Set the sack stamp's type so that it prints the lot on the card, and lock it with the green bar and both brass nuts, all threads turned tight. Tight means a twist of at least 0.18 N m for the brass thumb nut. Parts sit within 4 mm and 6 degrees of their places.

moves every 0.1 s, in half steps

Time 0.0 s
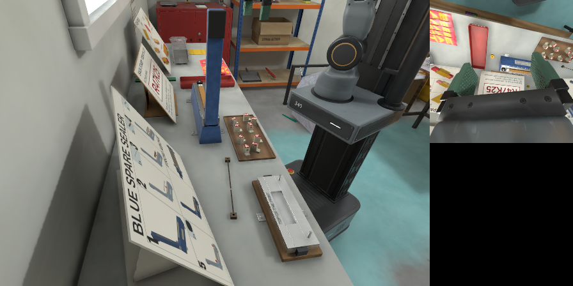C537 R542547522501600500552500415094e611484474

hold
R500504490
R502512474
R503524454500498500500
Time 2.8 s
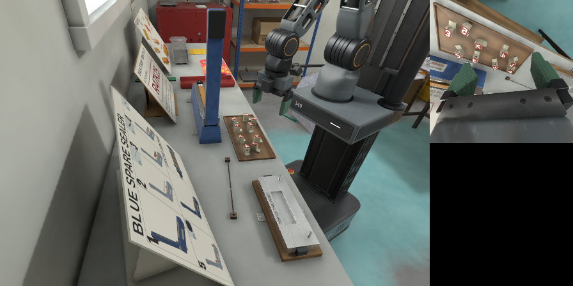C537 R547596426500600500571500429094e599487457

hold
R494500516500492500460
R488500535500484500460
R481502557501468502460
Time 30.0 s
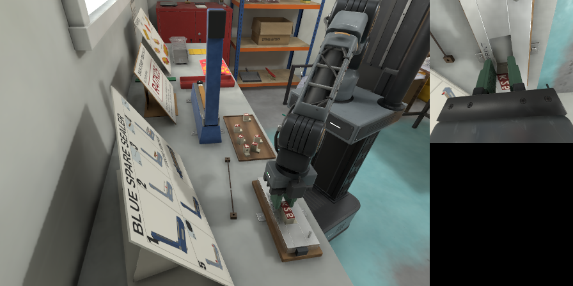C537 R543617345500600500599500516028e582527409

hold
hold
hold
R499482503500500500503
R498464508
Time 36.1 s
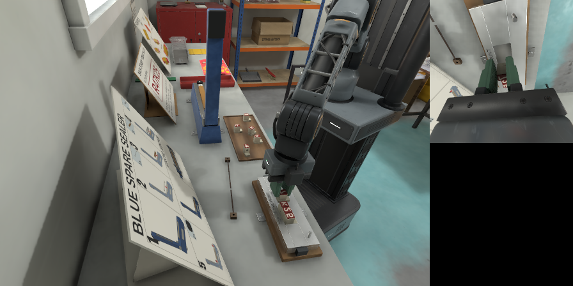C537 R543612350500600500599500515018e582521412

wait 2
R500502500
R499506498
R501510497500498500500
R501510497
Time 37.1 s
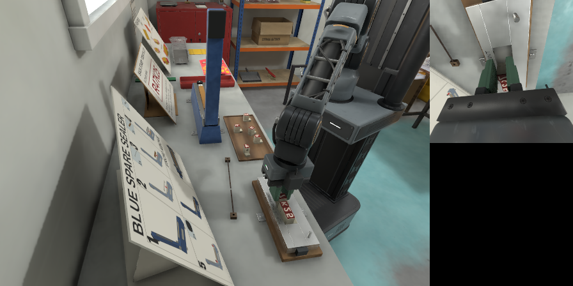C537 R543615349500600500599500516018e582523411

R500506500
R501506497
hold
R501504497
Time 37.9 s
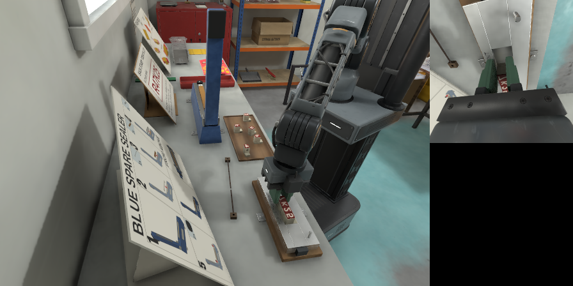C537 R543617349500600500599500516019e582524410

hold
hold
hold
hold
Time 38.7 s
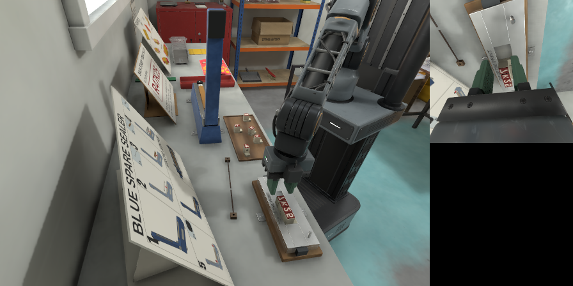C537 R542610352500600500600500508033e582520413

R487476577500552500500
R485492592500566500500
R483498596500576500500
R484500598500582500500
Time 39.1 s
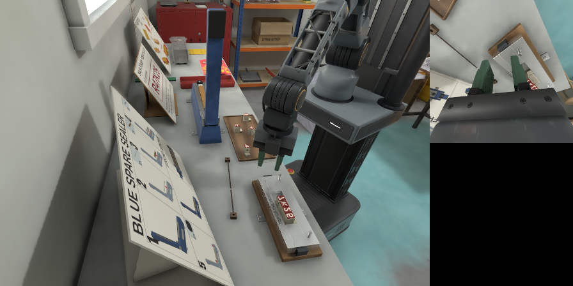C537 R538608372500600500590500457033e582509423

R485500595502584499500
R483500596501586497500
R483500596500582500500
R485504595500576500500
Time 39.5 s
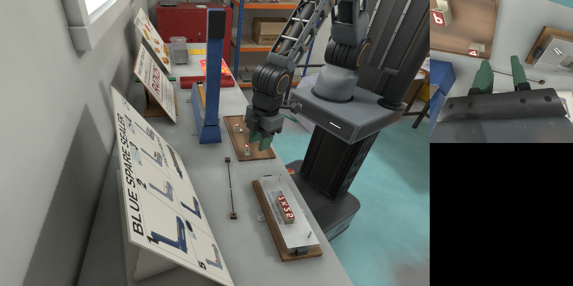C537 R535608391500600499554500416033e581502434

R487518581502562499500
R489532563502548499500
R493536536502530499500
R499530513500514500500
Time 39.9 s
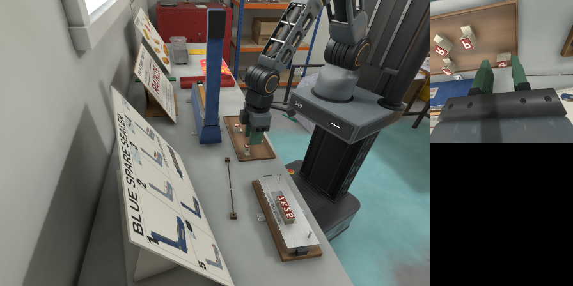C537 R533615404501600500519500402033e578501439

R498518501
R500506500
R500500500
hold
hold
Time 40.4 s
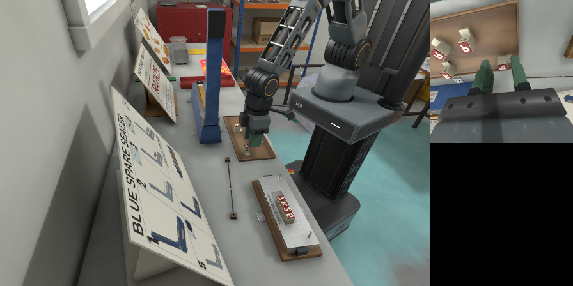C537 R533616404500600500518500402033e577502438

R500508500
R500518500
R500524500
R498524501
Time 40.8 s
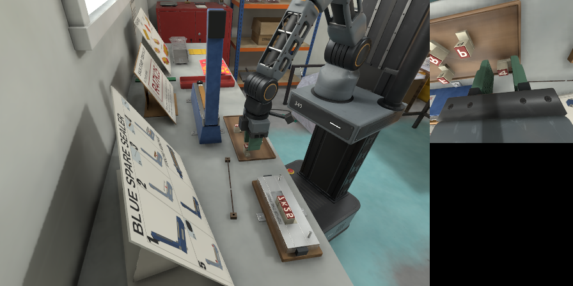C537 R533620404500600500518500402033e576504437

R498520501
R500516500
hold
R500502500
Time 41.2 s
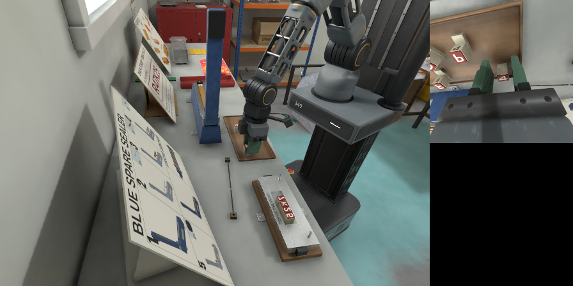C537 R533623404500600500518500402033e574506436

R500500500500500500467
hold
hold
hold
hold
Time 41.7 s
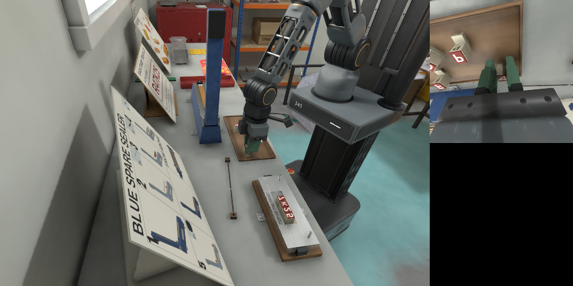C537 R533623404500600500518500402019e574506436

hold
hold
hold
R500484500
R500464500500498500500
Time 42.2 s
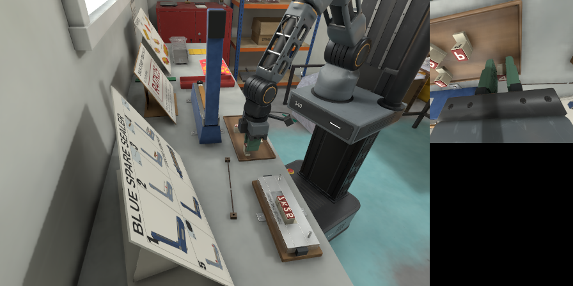C537 R533621404500600500518500402018e575505436

R501442494500492500500
R502430484500480500500
R507436457500458500500
R512452429500436500500
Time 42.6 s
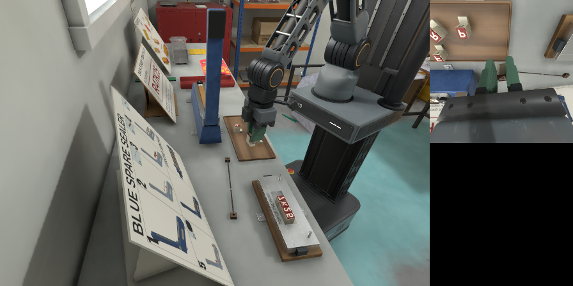C537 R534607398500600499540499408018e581500439

R515476412503420501500
R515494408501414502500
R516502409500414500500
R515500412499414498500
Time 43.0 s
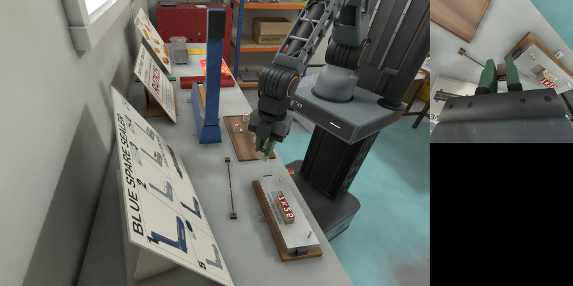C537 R537605380500600501583501445018e583504430

R516500409499414498500
R516502407498418501500
R515512412498430501500
R513522426498448501500
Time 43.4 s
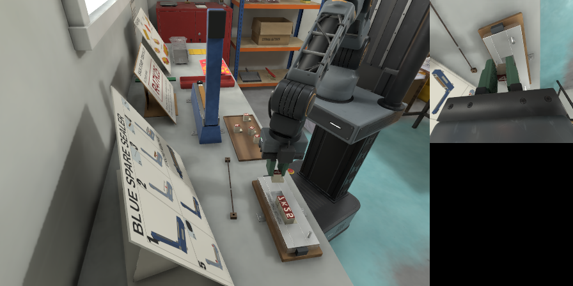C537 R541606361500600501600500502018e583512419

R507532454500470500500
R504534481500488500500
R499520496
R500506500
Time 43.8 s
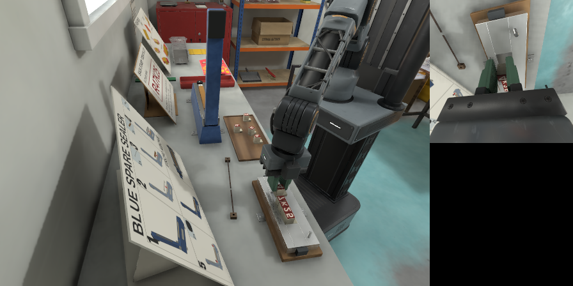C537 R542612354500600501599500516018e582519414

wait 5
R500502500
R501506497
R499510496
R499510496
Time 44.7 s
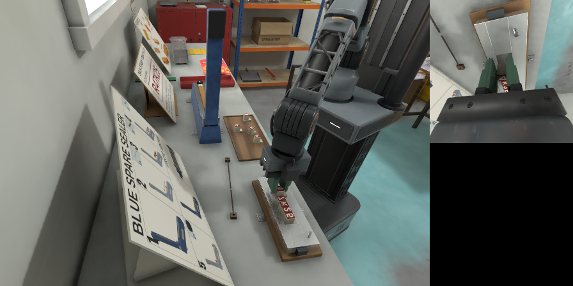C537 R542613354500600501599500516018e582519414

R499508498
R500508500
R500508500
R500508500
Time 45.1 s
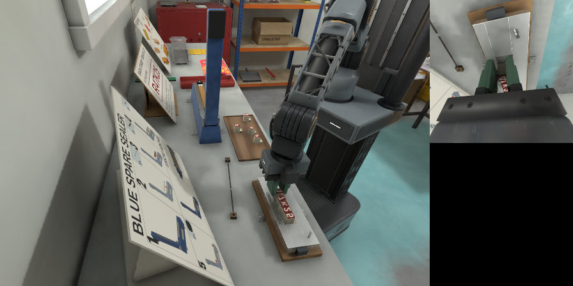C537 R542615354500600501599500516018e582521413

R500506500
R501504497
R501504497
R502504496
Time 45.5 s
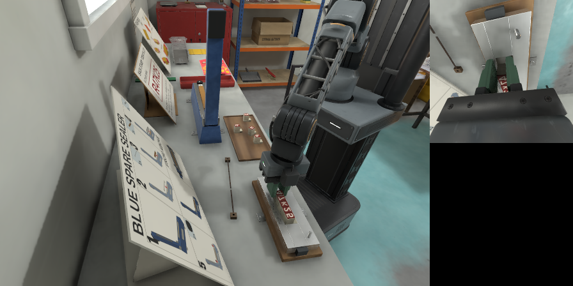C537 R542617353500600501599500516018e581521413

R501502497500500500512
hold
hold
hold
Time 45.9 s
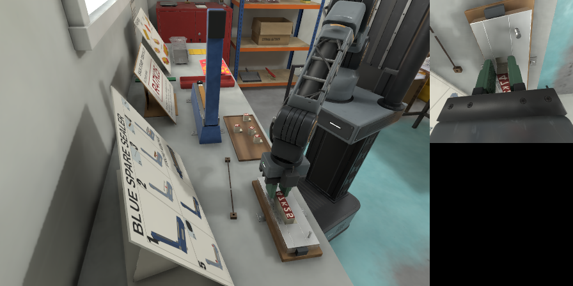C537 R542617353500600501599500516029e581522412

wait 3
R500500500
hold
hold
R499482503500500500495
R500462510500498500500
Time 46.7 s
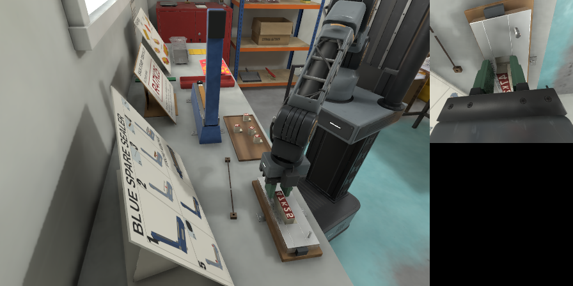C537 R542616353500600501599500516030e582521413

R495458539500494500500
R493466572500490500500
R490480596500484500500
R490492606500480500500
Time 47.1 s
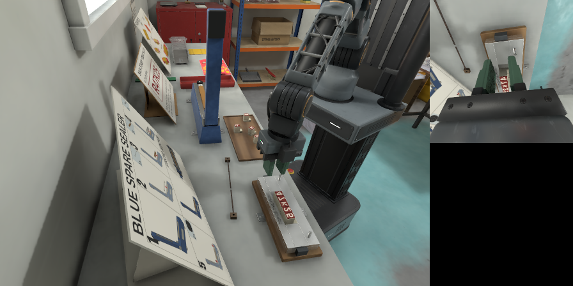C537 R541608367500600500597500523025e583510422

R490500610500478500500
R490500613500476500500
R490500613500476500500
R490500613503474501500
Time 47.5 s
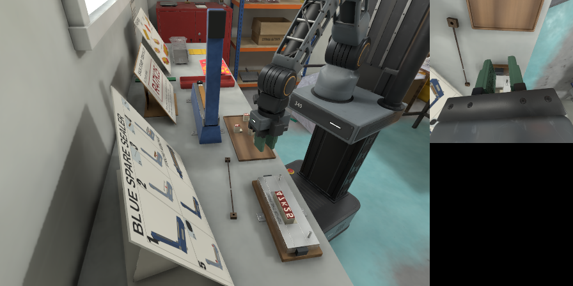C537 R538608391500600499592500540025e583501435

R490500610503474501500
R490500610500476500500
R488500614500476500500
R489502609503478501500
